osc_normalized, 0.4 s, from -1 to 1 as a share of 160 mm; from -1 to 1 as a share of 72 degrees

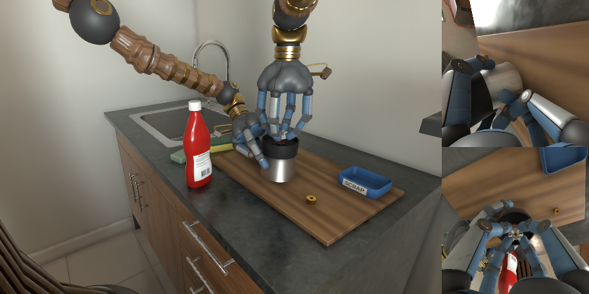R 637 -251 137, 0 0 -100, -94 -34 0, 26, tips 0 -23 179, 23 -1 179, 1 23 179, -22 1 178. L 640 -217 21, -7 -78 -62, -67 50 -55, 14, tips 0 -37 112, 71 2 179, -2 -70 179, 22 0 131. Base. Camera 140 -651 365, 55 73 -40, 80 -61 -2

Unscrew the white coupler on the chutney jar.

[0.000, -0.001, -0.020, 0.001, 0.001, 0.007, 0.86, 0.000, -0.107, 0.059, 0.163, -0.009, 0.088, -0.010, 0.168, 0.094, -0.144, 0.007, 0.075, 0.000, 0.000, 0.000, 0.000, 0.000, 0.000, 0.99, 0.000, 0.000, 0.000, 0.000, 0.000, 0.000, 0.000, 0.000, 0.000, 0.000, 0.000, 0.000, 0.000, 0.000, 0.000]
